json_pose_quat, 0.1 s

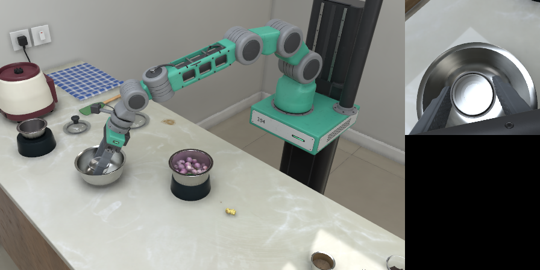R 772 -234 909, 41 -26 -88, -54 -84 0, 64. Camera 1229 637 1655, -60 -57 -56, -70 71 3
{"arm": {"position": [0.772, -0.234, 0.909], "rotation": [0.068, 0.929, -0.275, 0.239], "gripper": 0.064}}

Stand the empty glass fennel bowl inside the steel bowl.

{"arm": {"position": [0.772, -0.234, 0.897], "rotation": [0.068, 0.929, -0.275, 0.240], "gripper": 0.060}}
